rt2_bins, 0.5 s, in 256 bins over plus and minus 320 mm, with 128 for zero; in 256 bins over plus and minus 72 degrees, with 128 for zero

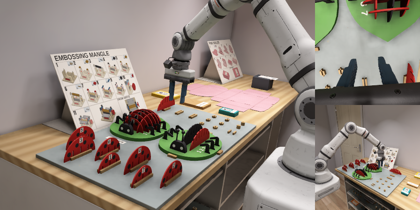R 603 -248 115, -1 1 -100, 100 2 -1, 39. Base. Camera -6 884 459, 50 -82 -28, -83 -54 10

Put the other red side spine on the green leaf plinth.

0 163 96 126 128 128 128 164 128 128 128
